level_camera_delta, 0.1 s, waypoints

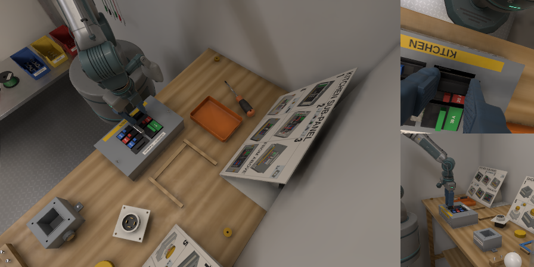R -208 609 399, 8 99 11, 63 -14 77, 34. Base. Camera 713, 0 89 45, 100 1 0

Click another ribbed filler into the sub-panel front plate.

R502521500500500500489 B501500500
